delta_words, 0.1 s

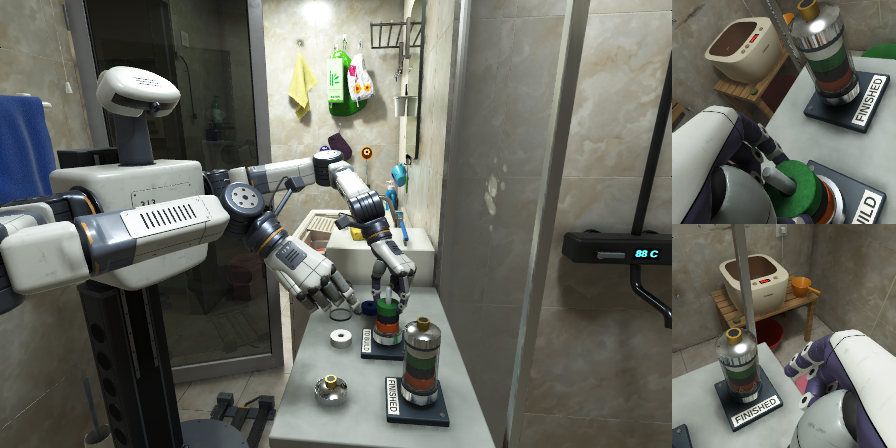R 1 281 543, 46 82 34, 59 0 -80, 53, tips 15 0 124, 15 93 126, 6 43 74, -10 41 65, -21 40 59. L 112 374 691, -11 99 -12, -72 0 69, 28, tips 15 -16 124, 15 -74 125, 6 -45 63, -10 -43 55, -22 -42 51. Base. Camera 482, 0 27 96, 100 1 0

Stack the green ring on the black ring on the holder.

R left 3 down 23 away 23 cw 1 close 5t500503500i500499500m500500500r500500500l500500500 L right 1 away 1 close 14t500499500i500502500m500500500r500501500l500500500 B500500500
